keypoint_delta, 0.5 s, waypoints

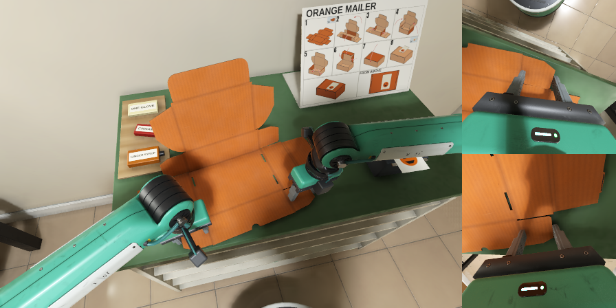R 189 594 278, -6 100 -2, 93 7 36, 57. L -99 592 169, 6 100 3, -93 7 -37, 57. Base. Camera 612, -1 83 56, 100 1 0

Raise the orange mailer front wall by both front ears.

R481460492505501501496500498 L521460507502500501493502498 B500500500
